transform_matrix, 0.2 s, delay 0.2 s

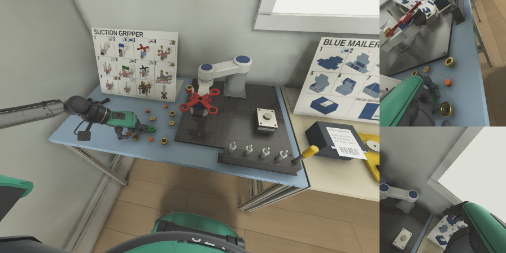R 477 -213 498, 0 -1 -100, 100 0 0, 96, tips 15 -12 123, 21 106 124, 4 106 125, -13 107 122, -28 104 102. L 403 308 8, 0 0 -100, -49 87 0, 27, tips 16 -18 107, 16 -76 108, 7 -44 74, -10 -41 66, -22 -39 59. Base. Head 11 45. Camera 138 16 483, 59 14 -80, 19 -98 -3
right matrix: 0.000 1.000 0.002 0.477 1.000 0.000 -0.005 -0.213 -0.005 0.002 -1.000 0.498; gripper: 0.096; thumb: 0.015 -0.012 0.123; index: 0.021 0.106 0.124; middle: 0.004 0.106 0.125; ring: -0.013 0.107 0.122; little: -0.028 0.104 0.102
left matrix: -0.869 -0.495 0.004 0.403 -0.495 0.869 -0.003 0.308 -0.002 -0.004 -1.000 0.008; gripper: 0.027; thumb: 0.016 -0.018 0.107; index: 0.016 -0.076 0.108; middle: 0.007 -0.044 0.074; ring: -0.010 -0.041 0.066; little: -0.022 -0.039 0.059
base: 0.000 0.000 0.000
head: 0.194 0.784

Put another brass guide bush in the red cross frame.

right matrix: 0.000 1.000 0.002 0.478 1.000 0.000 -0.005 -0.213 -0.005 0.002 -1.000 0.498
left matrix: -0.870 -0.493 0.005 0.404 -0.493 0.870 -0.002 0.307 -0.004 -0.005 -1.000 -0.007; gripper: 0.020; thumb: 0.017 -0.023 0.107; index: 0.017 -0.069 0.108; little: -0.021 -0.039 0.060
